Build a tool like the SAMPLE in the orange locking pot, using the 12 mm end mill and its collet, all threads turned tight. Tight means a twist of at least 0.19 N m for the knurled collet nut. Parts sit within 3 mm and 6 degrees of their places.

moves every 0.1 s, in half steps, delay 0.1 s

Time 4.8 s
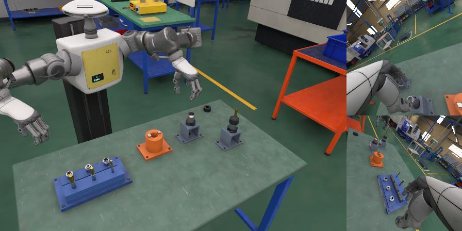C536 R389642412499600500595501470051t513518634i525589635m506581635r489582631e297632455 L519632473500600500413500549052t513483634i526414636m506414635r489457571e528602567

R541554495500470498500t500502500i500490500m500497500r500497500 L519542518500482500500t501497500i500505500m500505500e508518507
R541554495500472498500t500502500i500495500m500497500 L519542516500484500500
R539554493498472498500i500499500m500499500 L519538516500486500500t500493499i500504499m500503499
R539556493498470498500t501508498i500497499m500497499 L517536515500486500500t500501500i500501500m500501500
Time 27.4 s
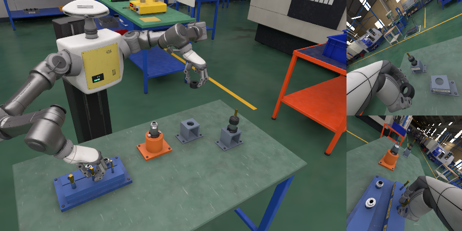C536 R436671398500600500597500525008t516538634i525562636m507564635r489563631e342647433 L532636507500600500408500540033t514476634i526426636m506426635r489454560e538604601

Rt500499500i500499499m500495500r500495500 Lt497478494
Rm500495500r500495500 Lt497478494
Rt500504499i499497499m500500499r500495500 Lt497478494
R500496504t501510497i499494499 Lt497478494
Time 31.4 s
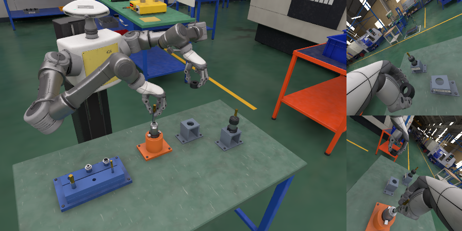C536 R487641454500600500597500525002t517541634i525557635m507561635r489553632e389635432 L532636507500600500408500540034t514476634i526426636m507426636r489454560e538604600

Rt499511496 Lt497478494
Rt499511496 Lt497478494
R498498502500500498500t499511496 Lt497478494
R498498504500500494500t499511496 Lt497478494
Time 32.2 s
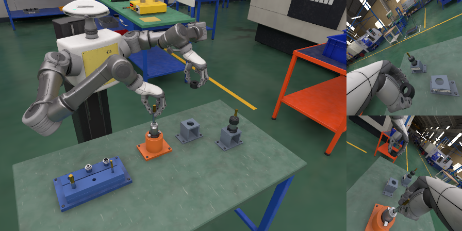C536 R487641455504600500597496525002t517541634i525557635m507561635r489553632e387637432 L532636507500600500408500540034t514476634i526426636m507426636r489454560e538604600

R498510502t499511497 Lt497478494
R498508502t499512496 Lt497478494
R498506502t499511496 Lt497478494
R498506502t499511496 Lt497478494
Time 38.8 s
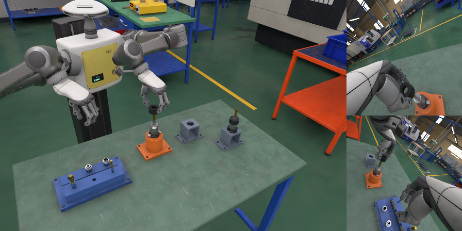C536 R429630426500600500594500466030t515528634i525574635m507574635r489574631e328623436 L488638454500600500408500540033t514476634i527426635m507426635r489454560e507594544

L500550504t498479495e504524494
L500556504t498479495
R500498504 L500548504t498480495
L500538504t498480495
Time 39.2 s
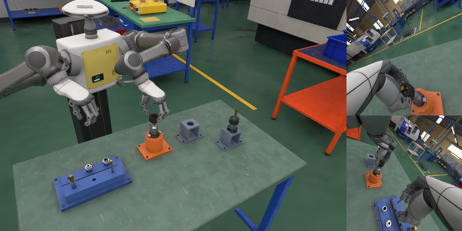C536 R429630426500600500594500466030t515528634i525574635m507574635r489574631e328623436 L488649454500600500408500540033t514476634i527426635m507426636r489454560e509599543

L500526504t498480495
L500520502500506500500t498480495
L500510502500536500500t498480495
L498502502500568500500t498480495e543510541
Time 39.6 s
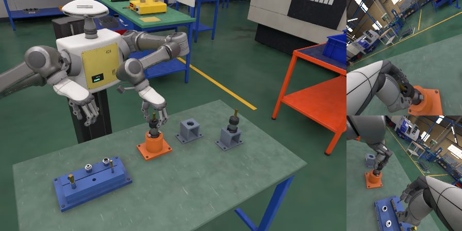C536 R429630426500600500594500466030t515528634i525574635m507574635r489574631e328623436 L487655454500600500411500545033t514476634i527427635m507426636r489454560e510603543

L500500504500592502500t498480495
L500500504500606502500t498480495
L500500504498610502500t498480495e549524560
L500500504498608502500t498480495
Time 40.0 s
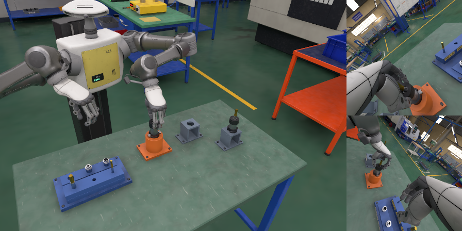C536 R429630426500600500594500466030t515528634i525574635m507574635r489574631e328623436 L487655454501600501462499593033t514476634i527426635m507426636r489454560e521606554

L500500504500604502500t498480495
L502500504500602502500t498480495
L502500504500600502500t498480495
L502500504500600502500t498480495
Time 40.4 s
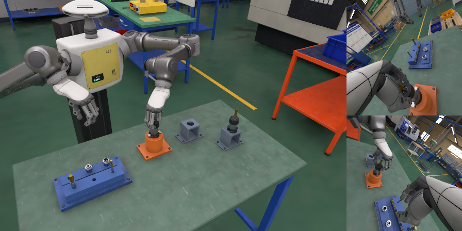C536 R429630426500600500594500466030t515528634i525574635m507574635r489574631e328623436 L487655454501600500539500592033t514476634i527426635m507426636r489454560e526610561

L502500502502602502500t498480495i498510498
L502500502502606502500t498481496i498509498
L502500502502604500500t499491498i499505499m500505498
L500500502502594500500t500501500i500501500m500501500
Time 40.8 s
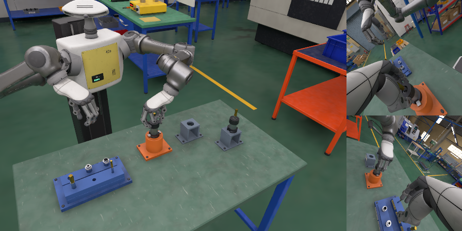C536 R429630426500600500594500466030t515528634i525574635m507574635r489574631e328623436 L487655454500600499593500538033t514475634i527426635m507426636r489454560e519618549

L500500504502542500500i500500499m500500499
L500500504502472500500t500501500i500500499m500499500e522498524
L504498506500422498500t500501500i500499500
L503496508500400500500i500499500m500498500
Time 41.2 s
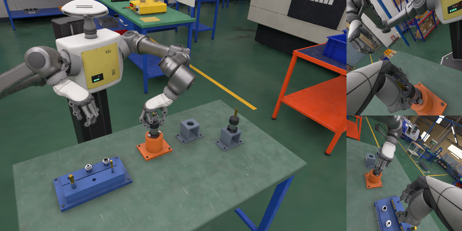C536 R429631425500600500594500466030t515528634i525574635m507574635r489574631e328623436 L487656454500600500598500520037t514478634i527424635m507425635r489454560e512618542

L500498506500394502500t499505500i499495500m500495500r500501501e558476579
L498498504500396502500t499505500i499493500m500492499r500502505
L496498504498398500500i498493500r500501507
L496498504498400500500t500501500i499497500m500497500r500500507e510472525
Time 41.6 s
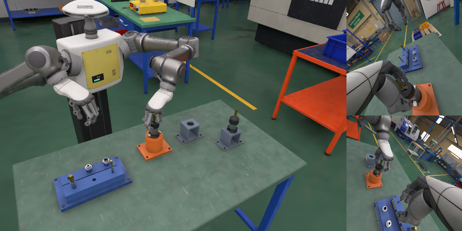C536 R429630426500600500594500466030t515528634i525574635m507574635r489574631e328623436 L488656454501600501548499588048t513482634i526417635m507417635r489455563e525612558

L498498506498398502500t501496500i499503500m499504500r500501507e498500496
L498498504498394502500t501494500i500505500
L498498502498390500500m500505500
L498496500500388498500t501496500i500505500m500505500
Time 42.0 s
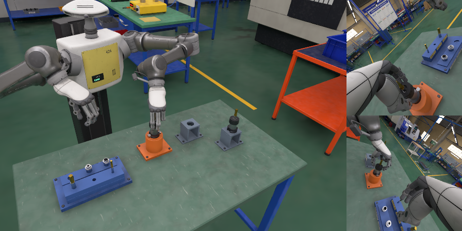C536 R429630426500600500594501466030t515528634i525574635m507574635r489574631e328623436 L487656455499600501473499596043t514478634i525419635m506419635r489456571e525608559

L498496502500392498500t500497500i500505500m500505500
L500496502500402498500t500502500m500505500e437486431
L500496502500432496500i500505500m500505500
L500498504500498496500t500495499i500501499m500502499
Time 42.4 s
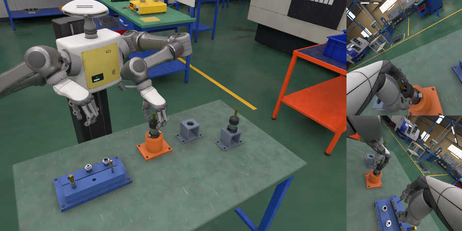C536 R429630426500600500594500466030t515528634i525574635m507574635r489574631e328623436 L487655454499600500415499552038t514478634i526424635m507423636r489456571e514605547

L500498506500560498500t501486498i499504499m500506498r500500497e535506537
L502498506500592500500t502479496i499507498m500508497
L502498506500604502500t501480496m500509497r500500497
L502498504500608502500t501480495i499510498m500511496r500500497e546524556
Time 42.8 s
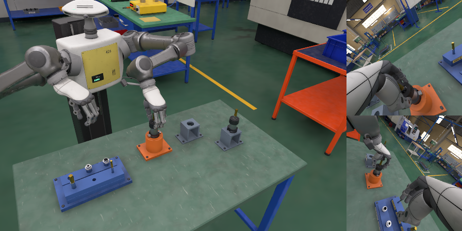C536 R429630426500600500594500466030t515528634i525574635m507574635r489574631e328623436 L487656454500600501447499585034t514475634i525425635m507424635r489456569e519606552

L502498502498608502500t501481495r500500497
L502496502498606502500t501481495r500500497
L504496502498602502500t501481496r500499497
L504498502500598502500t501481496r500499497
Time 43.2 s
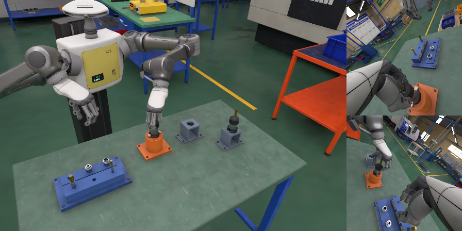C536 R429630426500600500594500466030t515528634i525574635m507574635r489574631e328623436 L487656455501600501525499597034t514476634i526426635m507425635r489456565e526610561

L502496500500598502500t501480495i499509498r500499497
L502498500500604502500t501480495r500499497
L500498500500608502500t501483496i499507498m499509497
L498498502502602500500t500493499i499503499m500504499r500500501
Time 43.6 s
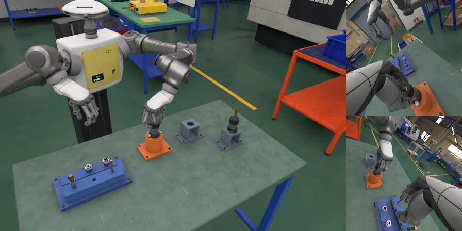C536 R429630426500600500594500466030t515528634i525574635m507574635r489574631e328623436 L488656454501600499585500552034t514475634i526426635m507424635r489455561e522617553

L498498502502588500500t500501500i499500500m500499500
L498498502502528500500i500499500e462490467
L498498504502460500500t500501500
L503496508500416500500m500499500
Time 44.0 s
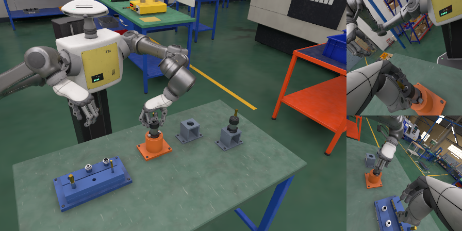C536 R429631425500600500594500466030t515528634i525574635m507574635r489574631e328623436 L487656454500600500599500517038t514478634i526424635m507424635r489455563e509618539

L501496508500396500500t500502500i500499500m500497500e572490586
L498496504500394500500t499505500i499495500m500493500r500501502e552468574
L496496502498398502500i499493500m500493500r500501505
L496498502498398502500m499495500r500501506
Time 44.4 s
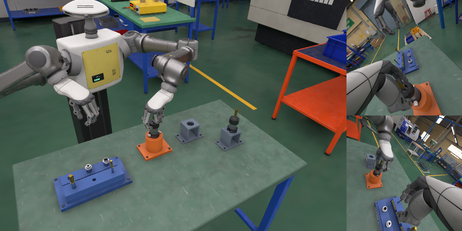C536 R429630426500600500594500466030t515528634i525574635m507574635r489574631e328623437 L488656454501600501561498579045t513480634i526420635m507418635r489456564e523614556

L498498504498400500500t500501500i500498500m499499500r500501506e507482517
L498498504498400500500t501495500i500504500m500504500r500500504e496502494
L498498502498394500500t501494500m500505500
L498496502498390500500i500505500m500505500
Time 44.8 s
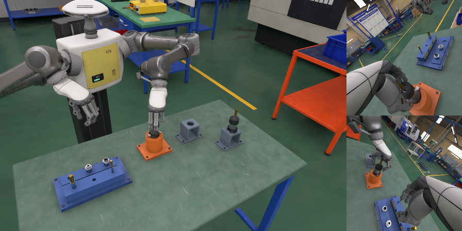C536 R429630426500600500594500466030t515528634i525574635m507574635r489574631e328623436 L487656455500600501489499599046t514480634i525418635m507417635r489457571e526609560

L498498502498388498500t501496500i500504500m500505500
L498496502500392498500t501496500i500504500m500505500e437478429
L498496500500404498500t500501500i500504500m500505500
L500496502500428496500i500501500m500502500
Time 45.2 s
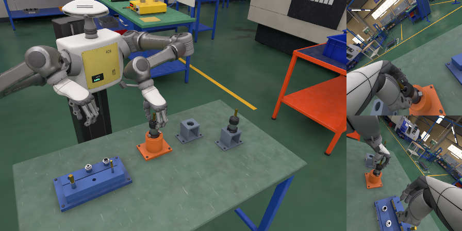C536 R429630426500600500594500466030t515528634i525574635m507574635r489574631e328623436 L487656454499600500421499561037t514476634i526423635m507423636r489456571e517605549

L500496504500464496500t501493499i500502500m500503499
L500498504500488498500t502483497i499505499m500506498r500500497
Lt502477495i499509498m500509497
Lt502479495r500500497
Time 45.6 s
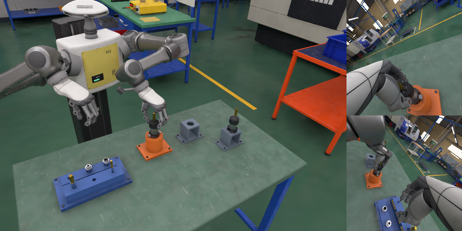C536 R429630426500600500594500466030t515528634i525574635m507574635r489574631e328623436 L487656454500600500408500540036t514476634i526424635m507424636r489456570e510604543

L502496502500516500500t502479495i499510498m499511497r500500497
L502496502500550500500t502479495r500500497
L500498502500580500500t502479495r500500497e548508550
L500498504500598500500t502479495i499509498r500499497
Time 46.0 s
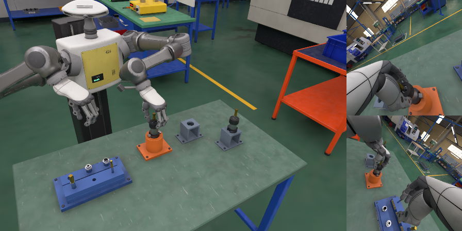C536 R429630426500600500594500466030t515528634i525574635m507574635r489574631e328623436 L487656454500600501421500562034t514475634i525425635m506425636r489456566e513605546

L500498504500606502500t502478495m500509497r500499497
L500498502500610502500t502479495r500499497
L500498502498610502500t502479495r500499497e531520541
L500498502498604502500t502479495
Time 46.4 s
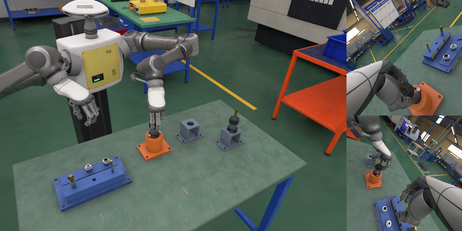C536 R429630426500600500594500466030t515528634i525574635m507574635r489574631e328623436 L487656454501600501490499599034t514475634i525425635m507425636r489455562e524609558

L500498502498602502500t502478495r499499499
L502498502500600502500t502479495
L500498502500600502500t502478495
L500498502500604502500t501479495r500499500
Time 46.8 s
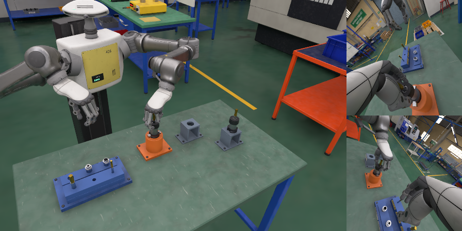C536 R429630426500600500594500466030t515528634i525574635m507574635r489574631e328623436 L487656454501600500561499579034t514475634i526425635m507425636r489454560e525613559

L500498502502608502500t501484496i499507498m500507497
L498498502502602502500t500495499i500503499m500503499r501500500
L496498502500578502500t500501500i500501500m500501500r500501500
L498496504500514500500t500501500i499500500m499500500e480494478
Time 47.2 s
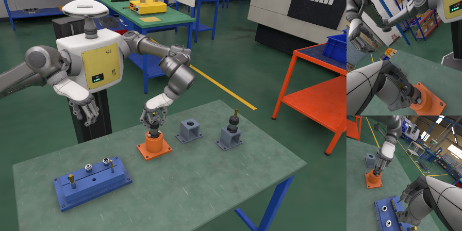C536 R429631426500600500594500466030t515528634i525574635m507574635r489574631e328623436 L488656454500600500599500515035t514475634i526424635m507424636r489453561e513618542

L500496504502450498500t500501500i500499500m500499500
L502496506500412500500m500498500e569498572
L500498506498396500500t500503500i500497500m500496500
L498498506498394502500t499506500i500494500m500494500r500501503
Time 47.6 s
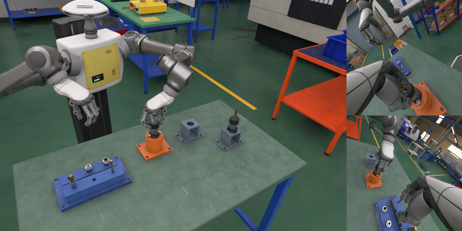C536 R429630426500600500594500466030t515528634i525574635m507574635r489574631e328623436 L488656454501600501585499553039t514477634i526421635m507422636r489454560e518617548

L496498504498398502500i499493500m500494500r500501506
L496500504498400502500i500496500r500502508
L496498504498402500500t500497500i500501500m500501500r501501508e505484512
L498498504498398500500t501493500i500505500m500506500
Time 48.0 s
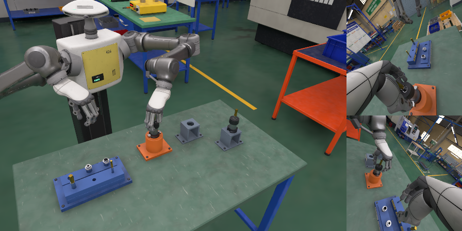C536 R429630426500600500594500466030t515528634i525574635m507574635r489574631e328623436 L488656455500600501523499597050t513482634i526415635m507416636r489456567e526609561

L498498502498392500500i500505500
L498498500498390500500t501494500i500505500m500506500r500500501
L498498500498390498500t501495500i500505500m500506500
L498498500500396498500t500500499i500505500m500506500
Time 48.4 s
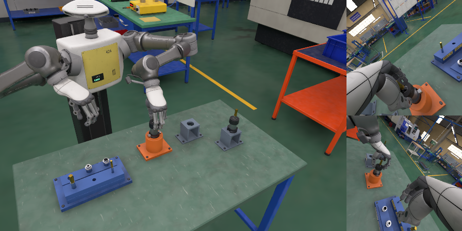C536 R429630426500600500594501466030t515528634i525574635m507574635r489574631e328623436 L487656455499600500446499584038t514476635i526421636m507423636r490456571e522607556

L498496502500408498500i500505500m500501500
L498496502500458496500i500506500m500500499
L498496502500528496500t500497500i500501500m500503499
L500498504500576500500t501489499i499503499m500508498r500500499e544508548
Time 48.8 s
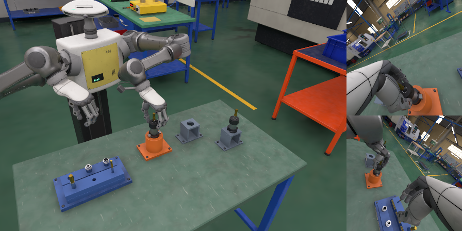C536 R429631426500600500594500466030t515528634i525574635m507574635r489574631e328623436 L487656454500600500415500552037t514478634i526425636m507424636r489456571e512605545

L500498506500600502500t501483497i499506498m500510497r500500497
L500498504500610500500t502478495i499511497m500511496
L500498502500610500500t502480495r500500497
L500498502500608502500t502479495i499511497m500512496r500500497e527520536
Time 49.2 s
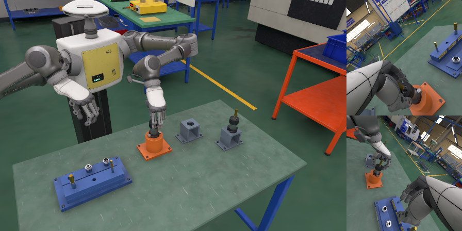C536 R429630426500600500594500466030t515528634i525574635m507574635r489574631e328623436 L487656454501600501463499593034t514476634i526425635m507426635r490456569e523608556

L502498504498604502500t502479495r500500497
L502498502498600502500t502479495r500500497
L502498502500600502500t501480495r500500497
L500498502500602502500t502479495r500499497
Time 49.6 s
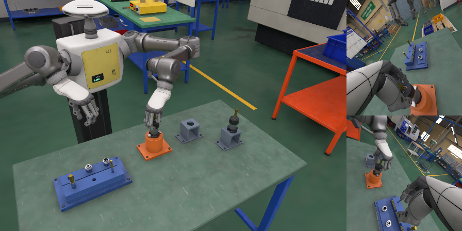C536 R429630426500600500594500466030t515528634i525574635m507574635r489574631e328623436 L487656454501600500549499587033t514476634i526426635m507426635r490456565e526612560

L500498502500606502500t502479495r500499497
L500496502502606502500t501486497i499507499m500507498r500500499
L500498502502598502500t500497500i500502500m500502500r500501501
L498498504502568502500t500501500i500499500m500499500r500501502
